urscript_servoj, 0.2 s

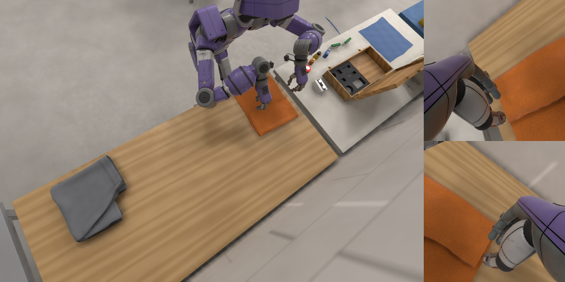R joints 95 31 -54 129 47 -115 72, 465 -71 959, -6 0 -100, 100 -1 -6, 22, tips 15 28 124, 21 66 126, 4 66 125, -13 66 122. L joints 96 52 -53 133 56 -100 65, 468 158 959, -5 0 -100, -100 1 5, 22, tips 15 -29 124, 21 -65 125, 4 -65 125, -13 -66 122. Torso joints 364. Base. Camera 728 -663 1868, -21 26 -94, 52 85 12
servoj([1.6503, 0.5414, -0.9378, 2.2557, 0.8125, -2.0074, 1.2527]) # right
rq_move(195) # right
set_thumb([0.015, 0.028, 0.124]) # right
set_index([0.021, 0.066, 0.126]) # right
set_middle([0.004, 0.066, 0.125]) # right
set_ring([-0.013, 0.066, 0.122]) # right
servoj([1.6722, 0.9142, -0.9296, 2.3178, 0.9795, -1.7442, 1.1390]) # left
rq_move(197) # left
set_thumb([0.015, -0.029, 0.124]) # left
set_index([0.021, -0.065, 0.125]) # left
set_middle([0.004, -0.065, 0.125]) # left
set_ring([-0.013, -0.066, 0.122]) # left
set_torso([0.364])
set_base([0.000, 0.000, 0.0000])

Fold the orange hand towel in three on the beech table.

servoj([1.6512, 0.5408, -0.9372, 2.2606, 0.8134, -2.0111, 1.2558]) # right
rq_move(196) # right
set_index([0.021, 0.066, 0.125]) # right
set_middle([0.004, 0.067, 0.125]) # right
servoj([1.6728, 0.9175, -0.9275, 2.3218, 0.9863, -1.7471, 1.1405]) # left
rq_move(198) # left
set_thumb([0.015, -0.029, 0.125]) # left
set_index([0.021, -0.065, 0.126]) # left
set_base([-0.036, 0.001, -0.0009])
